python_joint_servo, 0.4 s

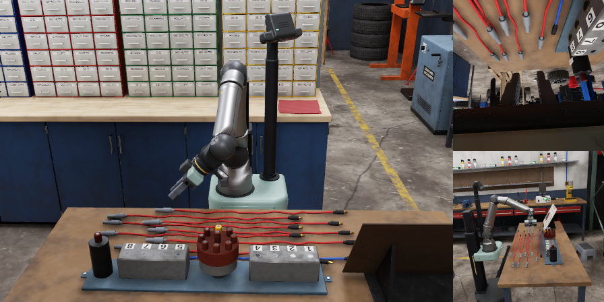R joints -5 13 -9 104 -47 68 -73, 499 -183 189, -1 -71 -71, 100 -1 0, 25. Torso joints 366. Base. Camera 1818 38 917, -91 -4 -41, -3 100 -2
arm.servo_j([-0.080, 0.234, -0.159, 1.812, -0.819, 1.189, -1.280])
arm.gripper.move(0.025)
torso.move(0.366)
base.move(0.000, 0.000, 0.000)

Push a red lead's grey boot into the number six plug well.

arm.servo_j([-0.072, 0.228, -0.149, 1.801, -0.817, 1.201, -1.290])
torso.move(0.323)
